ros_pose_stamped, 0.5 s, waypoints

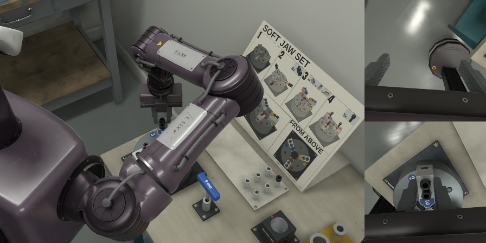R 476 -52 998, 0 0 -100, 54 -84 0, 26. L 495 347 1214, 0 0 -100, 0 -100 0, 110. Base. Camera -191 -500 1973, 55 31 -78, 51 -86 1
right_pose: {position: {x: 0.4762, y: -0.0515, z: 0.9983}, orientation: {x: 0.959, y: 0.283, z: 0.001, w: 0.001}}
right_gripper: {position: 0.0256}
left_pose: {position: {x: 0.4953, y: 0.3471, z: 1.2135}, orientation: {x: 1.000, y: 0.000, z: -0.001, w: 0.001}}
left_gripper: {position: 0.1100}
base: {forward: 0.0000, left: 0.0000, turn_left: 0.000}

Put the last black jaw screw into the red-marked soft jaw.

right_pose: {position: {x: 0.4764, y: -0.0613, z: 1.0172}, orientation: {x: 0.955, y: 0.297, z: 0.001, w: 0.001}}
left_pose: {position: {x: 0.4952, y: 0.3472, z: 1.2135}, orientation: {x: 1.000, y: 0.000, z: -0.001, w: 0.001}}
